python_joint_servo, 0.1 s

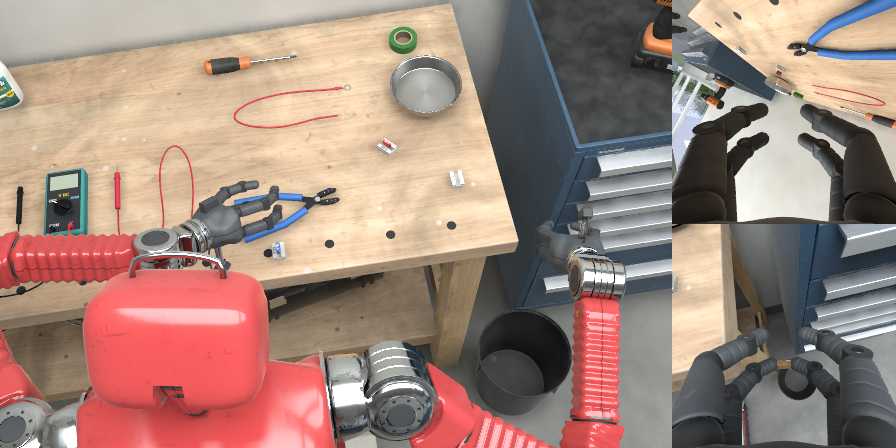R joints -35 42 48 113 -118 58 -93, 367 -625 900, 70 -10 -71, -20 -98 -6, 30, tips 18 -23 147, 18 23 147, -18 14 145, -18 -15 145. L joints 81 33 -94 131 -164 51 -172, 458 -87 1047, 58 -71 -40, 58 70 -41, 33, tips 18 24 147, 18 -25 147, -18 -25 146, -18 24 147. Torso joints 455. Camera -255 -177 2243, 47 -2 -88, -14 -99 -5
right.servo_j([-0.610, 0.729, 0.841, 1.972, -2.064, 1.011, -1.627])
right.gripper.move(0.030)
right.move_thumb(0.018, -0.023, 0.147)
right.move_index(0.018, 0.023, 0.147)
right.move_middle(-0.018, 0.014, 0.145)
right.move_ring(-0.018, -0.015, 0.145)
left.servo_j([1.419, 0.572, -1.641, 2.281, -2.862, 0.893, -3.008])
left.gripper.move(0.033)
left.move_thumb(0.018, 0.024, 0.147)
left.move_index(0.018, -0.025, 0.147)
left.move_middle(-0.018, -0.025, 0.146)
left.move_ring(-0.018, 0.024, 0.147)
torso.move(0.455)

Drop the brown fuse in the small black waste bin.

right.servo_j([-0.626, 0.702, 0.827, 1.943, -2.105, 0.961, -1.678])
right.move_middle(-0.018, -0.004, 0.136)
right.move_ring(-0.018, 0.004, 0.136)
left.move_thumb(0.018, 0.024, 0.146)
left.move_index(0.018, -0.025, 0.146)
left.move_middle(-0.018, -0.025, 0.147)
left.move_ring(-0.018, 0.025, 0.146)
